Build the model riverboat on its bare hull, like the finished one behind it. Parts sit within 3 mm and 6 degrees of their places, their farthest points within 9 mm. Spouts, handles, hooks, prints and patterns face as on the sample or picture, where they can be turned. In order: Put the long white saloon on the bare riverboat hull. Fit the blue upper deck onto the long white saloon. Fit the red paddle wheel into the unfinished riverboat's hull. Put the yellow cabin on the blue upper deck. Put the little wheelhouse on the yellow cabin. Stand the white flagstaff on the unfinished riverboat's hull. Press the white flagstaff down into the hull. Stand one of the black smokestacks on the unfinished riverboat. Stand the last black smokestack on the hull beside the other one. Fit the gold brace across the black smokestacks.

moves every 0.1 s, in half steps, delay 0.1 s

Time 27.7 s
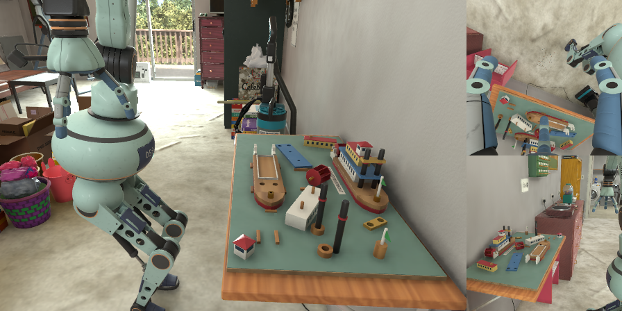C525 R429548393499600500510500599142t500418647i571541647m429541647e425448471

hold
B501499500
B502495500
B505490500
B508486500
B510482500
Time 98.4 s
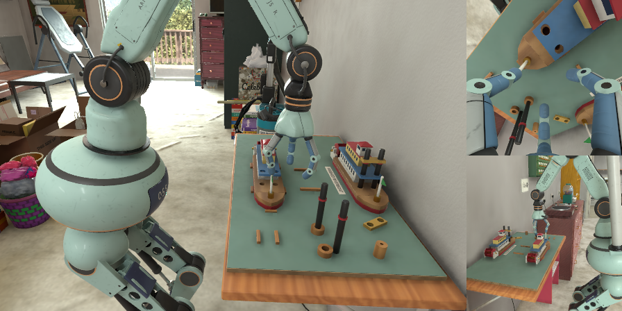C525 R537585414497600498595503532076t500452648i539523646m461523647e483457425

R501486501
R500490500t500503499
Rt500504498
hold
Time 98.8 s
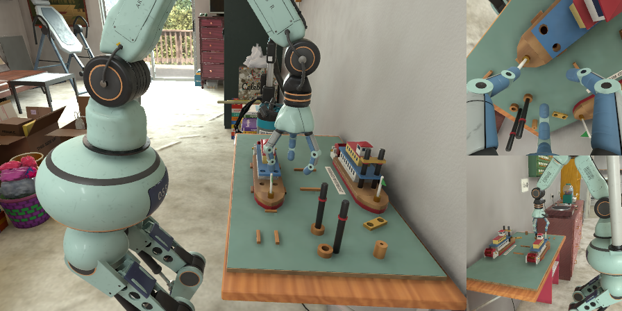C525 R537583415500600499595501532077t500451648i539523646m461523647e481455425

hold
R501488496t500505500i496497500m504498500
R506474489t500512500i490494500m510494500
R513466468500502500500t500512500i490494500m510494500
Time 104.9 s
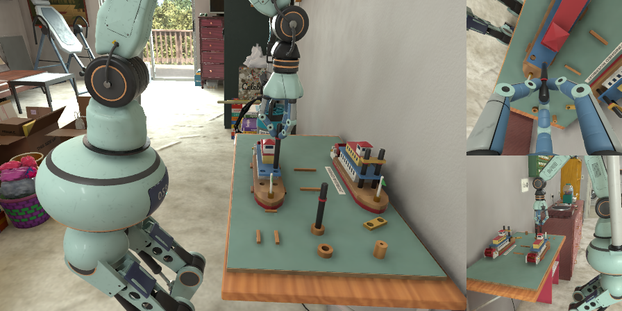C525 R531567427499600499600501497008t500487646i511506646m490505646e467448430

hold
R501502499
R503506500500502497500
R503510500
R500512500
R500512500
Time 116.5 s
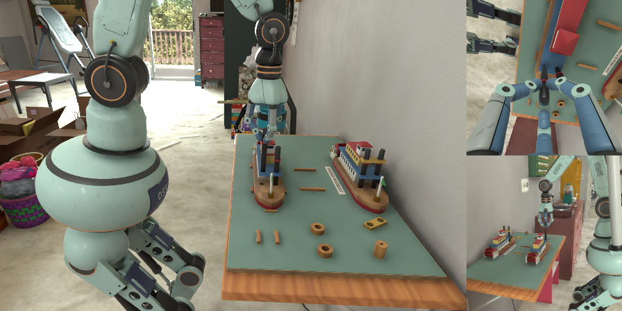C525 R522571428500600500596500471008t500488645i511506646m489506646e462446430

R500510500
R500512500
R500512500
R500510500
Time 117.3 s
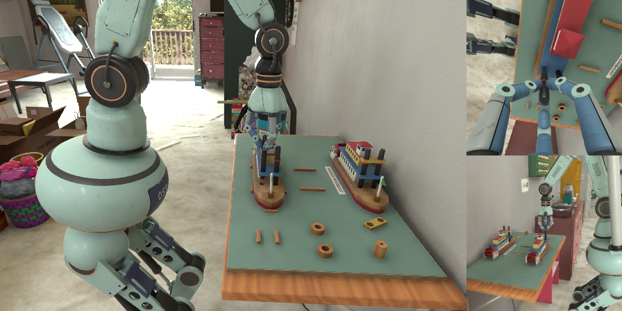C525 R522576428500600500596500471008t500488645i511506646m489506646e466448430

R500512500
R500510500
R500510500
R500510500
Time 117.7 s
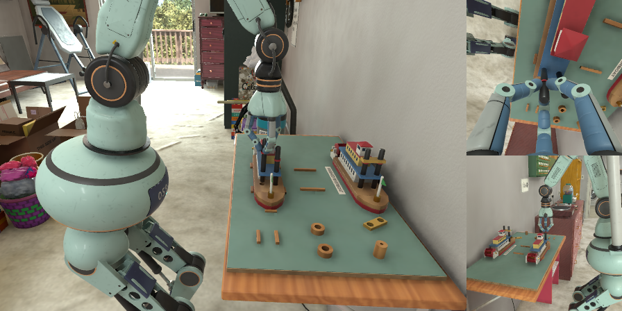C525 R522578428500600500596500471008t500488645i511506646m489506646e468448430

R500510500
R500510500
R500508500
hold
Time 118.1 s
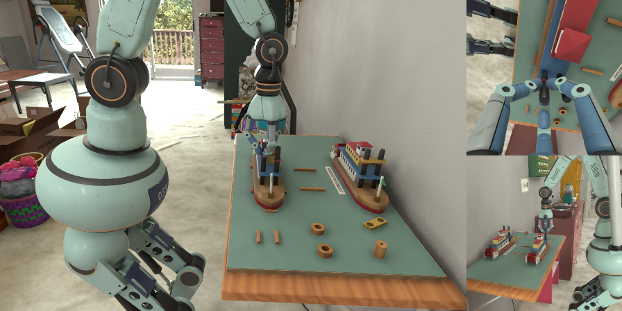C525 R522580428500600500596500471008t500488645i511506646m489506646e470449430

hold
hold
R500506500
R500510500
R500514500
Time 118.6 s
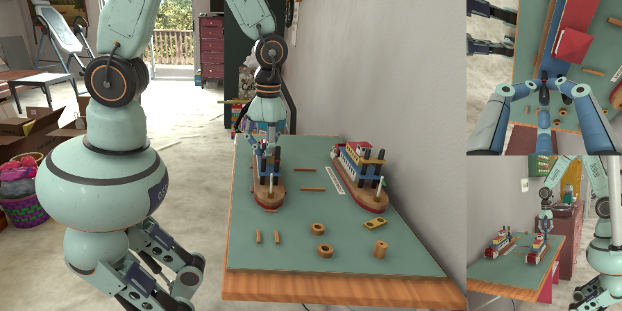C525 R522581428500600500596500471008t500488645i511506646m489506646e470449430

R499518499
R499520499
R500520500
R499524501i485492492m514492492
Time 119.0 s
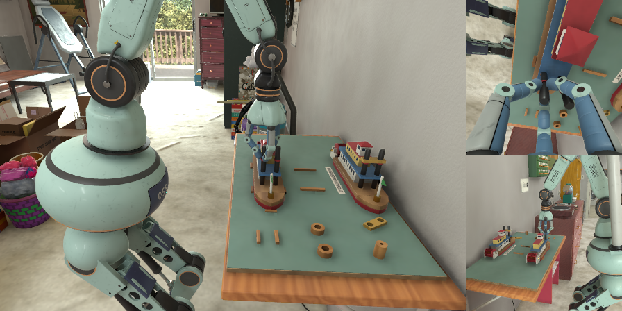C525 R522583428500600500596500471008t500488645i511505645m490506645e472450430

R499526501
R497526500
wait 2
R497516500t500505498i492496497m507496497
R497506500t500499500i499500500m501500500
R500504500t500498500i502501500m498501500
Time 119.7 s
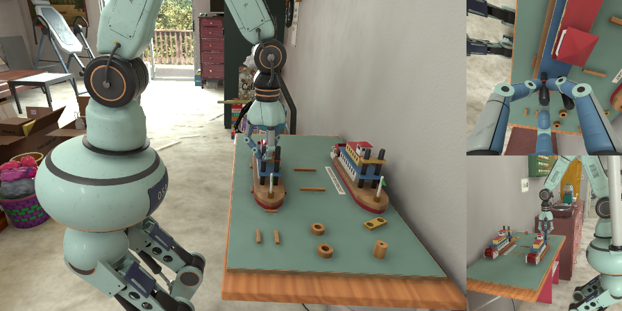C525 R522583428501600500596499471008t500488645i510506645m490506645e472450430

Rt500496500i503502500m497501500
hold
Ri502501500m498501500
hold
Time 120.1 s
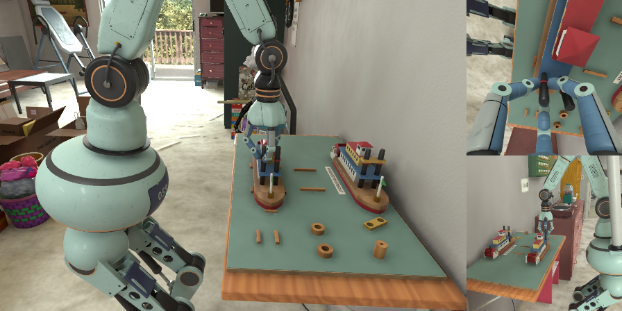C525 R522584428500600500596500471015t500484645i513507645m487507645e472451430

hold
Rt500498501i502501501m498501501
Rt500497501i503502501m497502501
R500498500t500492501i507505501m493505501
R500486500t500486501i512508501m488508501
R500472500
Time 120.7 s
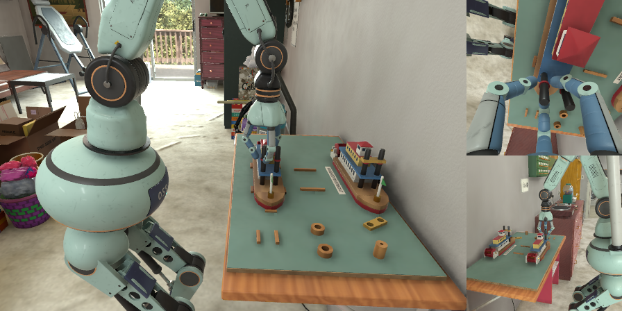C525 R522583428500600500596500471028t500477646i519511646m481511646e472450430

R501452499t500493500i507504500
R509440494
R537454478501508501500
R566476461501516501500m499500500
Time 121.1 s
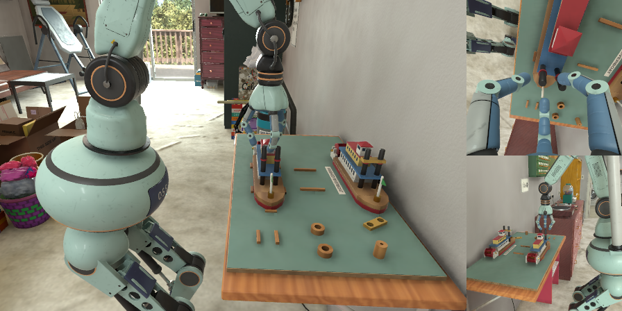C525 R524573427500600500595500470048t500468647i527516646m473516647e465447430

R581500454501522501500
R583516453500526500500
R581526452500530500500
R581532452500532500500
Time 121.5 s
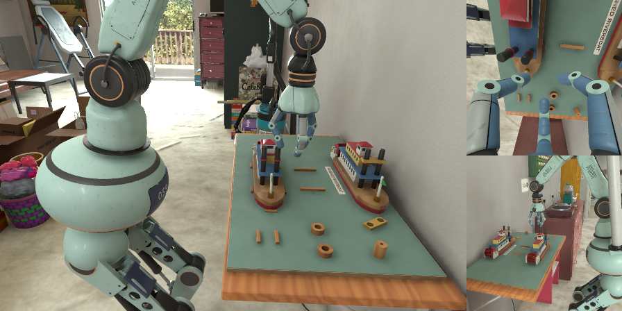C525 R541573417499600501589501454048t500468647i528516646m472516647e476452427

R578536454500534500500
R576538457500534500500
R574540456500534500500
R573540457500532500500
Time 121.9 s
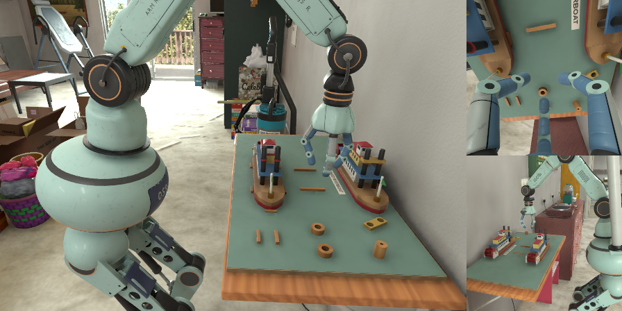C525 R558581407498600502574503433048t500468647i528516646m472516647e492463421

R574544456499532499500
R576546457499530499500
R576550457501528499500
R571550459501522499500
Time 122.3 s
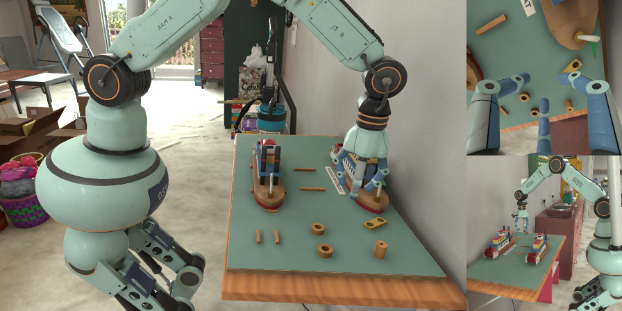C525 R575590397498600502556503417049t500468647i528516646m472516647e505478416

R558546465499514499500
R543540475499508499500
R526528486
R511516494
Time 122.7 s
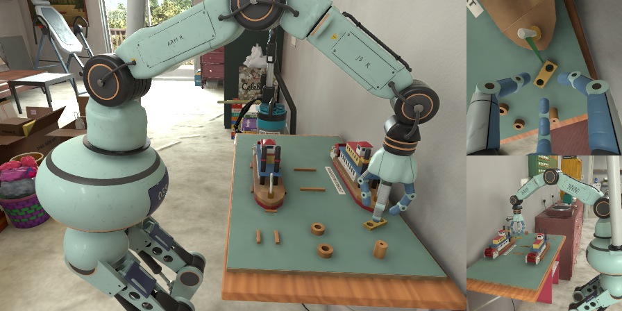C525 R586600390498600503547504412049t500468647i528516646m472516647e515495411

R504508499
hold
R500500500
hold
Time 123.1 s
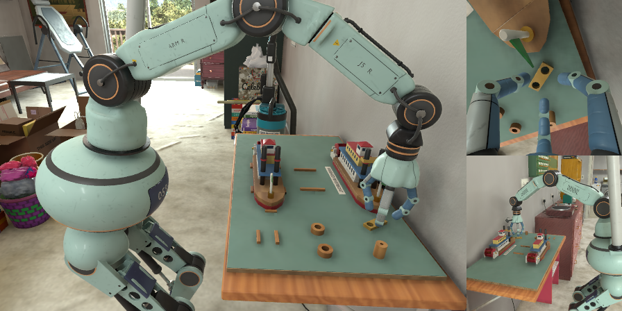C525 R587601390498600503547503412049t500468647i528516646m472516647e516497410

R500502500t500505500i496498500m504498500
R500516497
R500528497t500505500m504497500
R500526497t500505500i497498500m504497500
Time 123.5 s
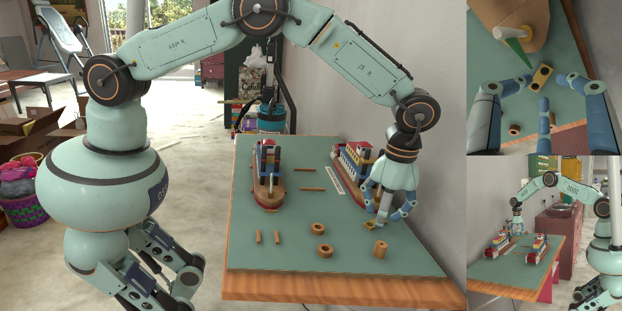C525 R587604389498600503547503412041t500472647i525515646m475514647e516498410

R500516500t500505500i497498500m504497500
R500506500t500505500i497498500m504498500
Rt500499500i497498500m505498500
Rt500498500i497498500m505498500
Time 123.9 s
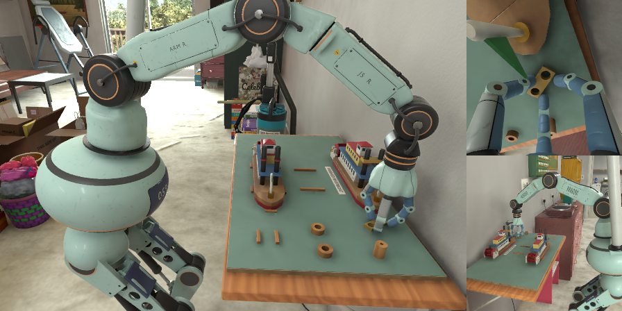C525 R587607389498600503547503412031t500478647i521513646m480511647e517500410

Rt500498500i497498500m505498500
Ri496498500m504497500
Ri496498500m504497500
Ri496498500m505497500
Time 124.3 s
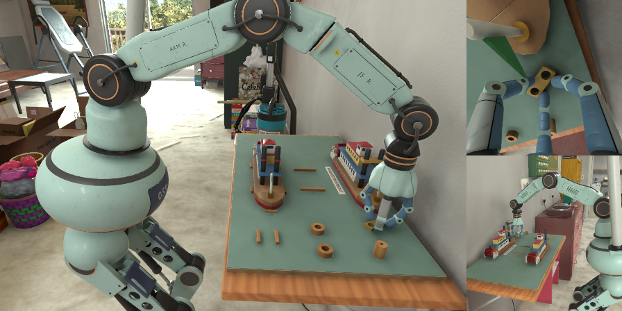C525 R587607389498600503547503412026t500475647i518510646m485509647e517500410

Ri496498500m505497500
Ri496498500m505497499
Ri496498500m506496499
Ri496497500m506496499
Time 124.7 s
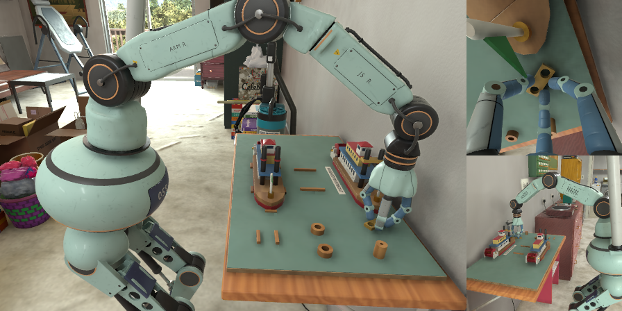C525 R587607389498600503547503412019t500475647i513508646m489507647e517500410

Ri496497500
Ri496497500m505496499
Ri496498500
Ri496498500
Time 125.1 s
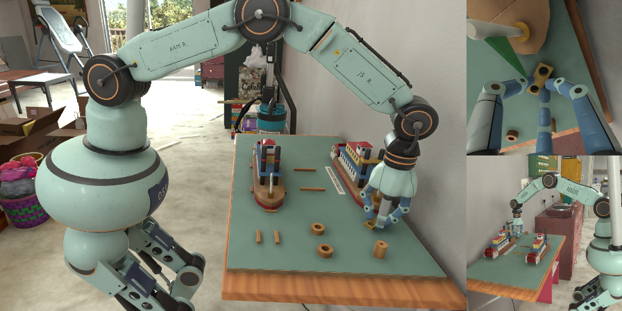C525 R587606389498600503547503412013t500474647i509505647m493505648e517500410

Ri495497500m503497499
Rt500505498i495497497m506495496
Rt500510496i490494493m512492492
Rt500513495i486493490m517490489
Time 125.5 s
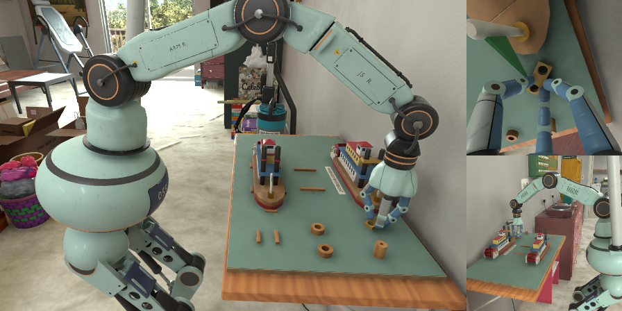C525 R587606389498600503547503412009t500476646i506502647m494503647e517500410

Rt500511496m516491490
hold
hold
R499490501
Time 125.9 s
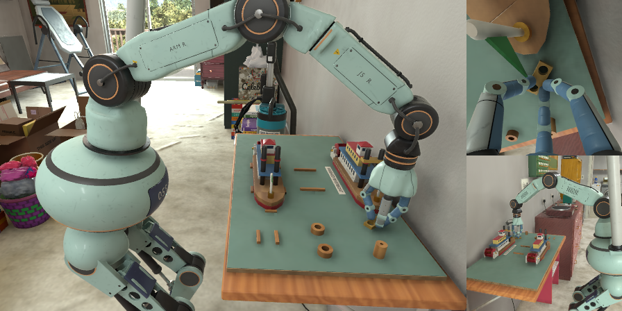C525 R587606389498600503547503412007t500477646i506502646m495503647e517500410

R494476503
R479460512500504500500
R461452524500508500500
R447444532499514501500
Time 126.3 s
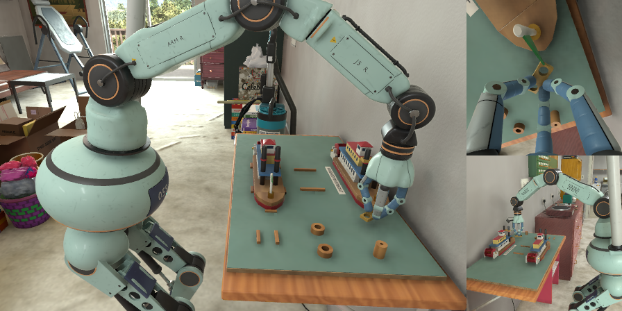C525 R584600391499600503546503411007t500477646i506502646m495502647e515495411

R434440536499518501500
R429440541500522500500
R429444541500526500500
R426444541499528501500
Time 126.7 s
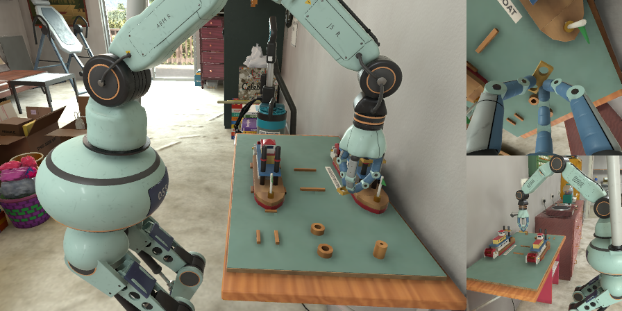C525 R570587399500600502532502405007t500477646i506502646m495502647e504477416

R426448541500528503500
R423450544501528501500
R423452544501528501500
R422454546500528500500
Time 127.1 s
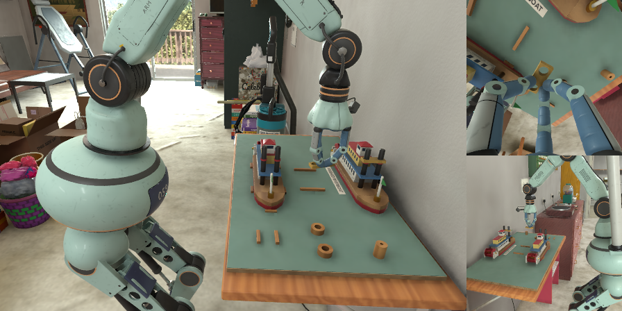C525 R553576409501600502511502401007t500477646i506502646m495502647e489461422

R419456546500526500500
R419462546500524503500
R420472547500520503500
R433492537501512501500
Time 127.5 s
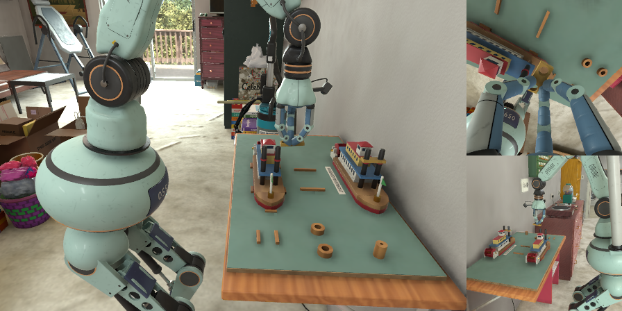C525 R535567419501600501492501400007t500477646i506502646m495502647e471450427

R447508529501506501500
R471516517
R490516507
R499512501
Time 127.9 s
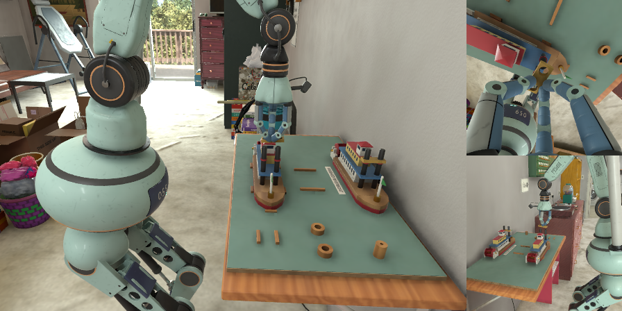C525 R525569424501600501488501401007t500477646i506502646m495502647e462447429

hold
hold
R501500499
hold
hold
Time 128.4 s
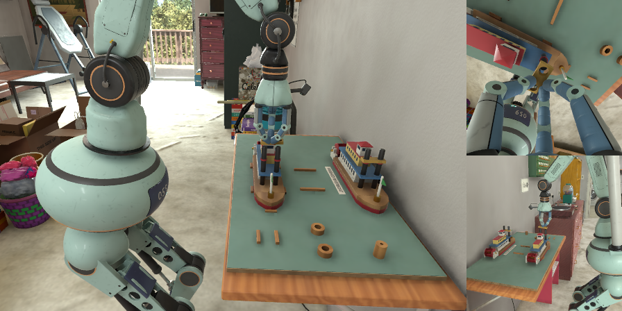C525 R525570424501600501488501401007t500477646i506502646m495502647e464447429

hold
R500502500500498506500
R503504500500496511500
R503506500500494511500
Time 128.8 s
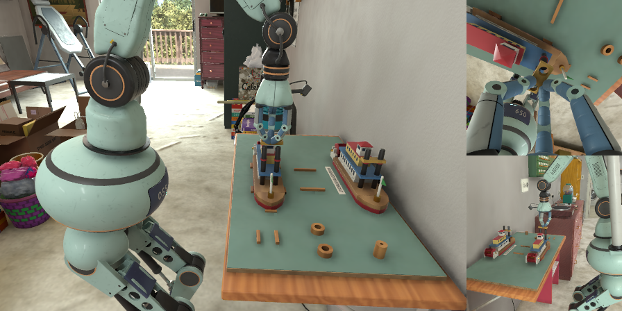C525 R525570424498600501489501401007t500477646i506502646m495502647e464447429

R503506500500494511500
R500508500
R500510500
R500510500500498500500
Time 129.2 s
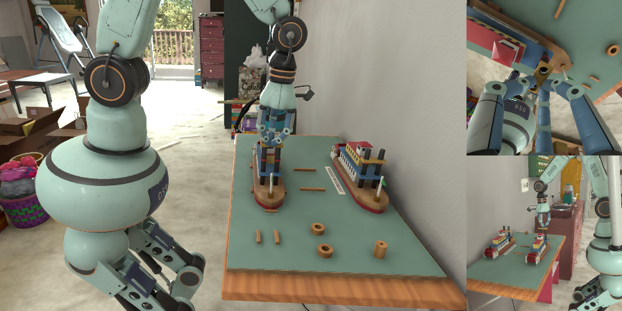C525 R526572424492600501492500400007t500477646i506502646m495502647e469449429

R500510500
R500510500
R500510500
R500510500
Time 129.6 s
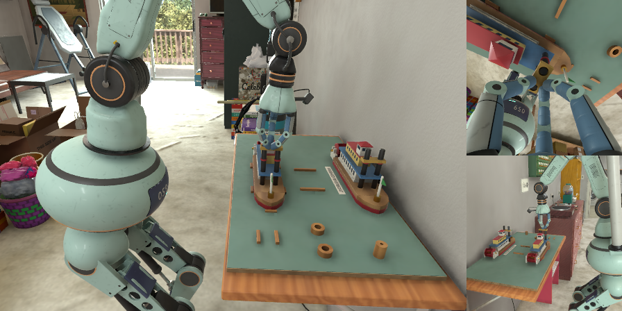C525 R526574424491600501493500400007t500477646i506502646m495502647e471450429

R500510500
R500510500500498500500
R500510500
R501510501500498500500
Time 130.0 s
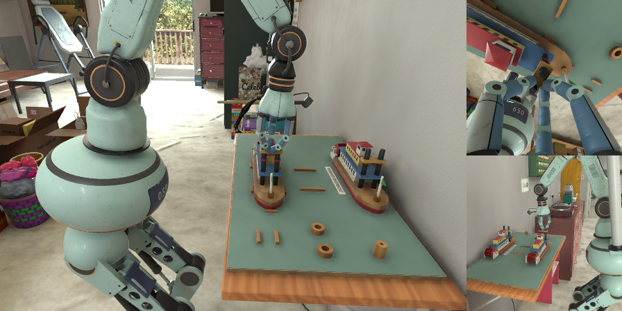C525 R526576424491600501494500400007t500477646i506502646m495502647e472451429

R501512501
R500512500500498500500
R500510500
R500510500
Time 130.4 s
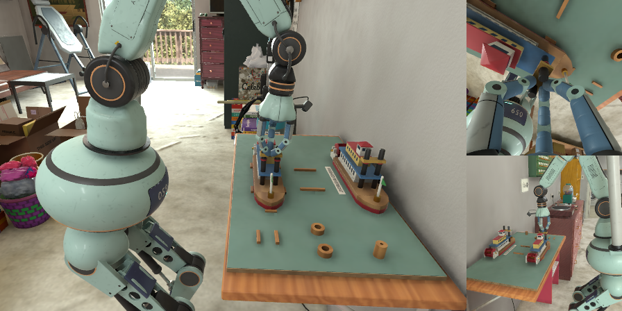C525 R526579424491600501495500400007t500477646i506502646m495502647e474451429

R500510500
R500510500
R500510500
hold
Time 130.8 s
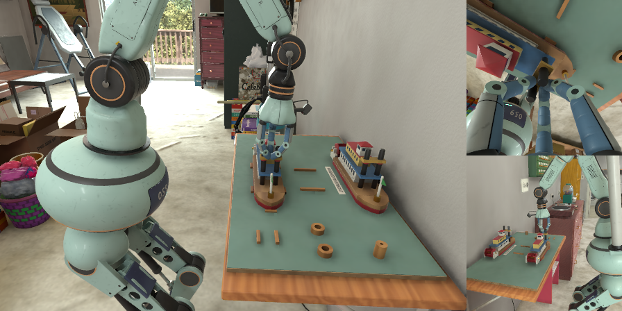C525 R526581424491600501495500400007t500477646i506503646m495502647e476452428

R500500500
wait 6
R500498500t500508497i492496494m509495493
Rt500502499i504504498m495503498
Rt500497501i515510501m484510500
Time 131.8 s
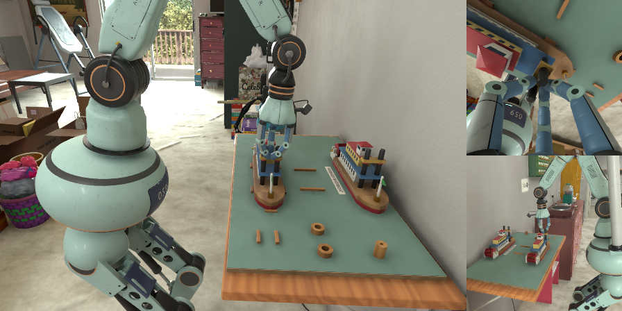C525 R526581424491600501495500400007t500477646i506503646m495502647e476452428

Rt500495501i516510502m482510501
hold
Rt500498500i506504500
hold
